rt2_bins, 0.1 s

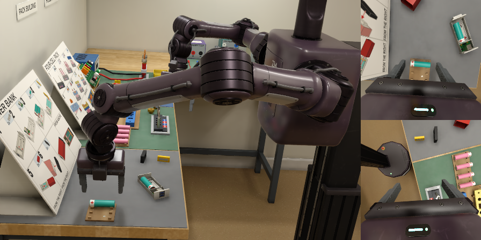R 372 -317 132, 5 29 -96, 99 -16 0, 110. L 577 138 62, 0 -33 -94, -100 1 0, 82. Base. Camera 479 1108 639, -9 -93 -36, -100 6 7

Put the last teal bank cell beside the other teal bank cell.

0 128 128 128 128 128 128 0 128 128 125 128 128 128 65 128 128 128
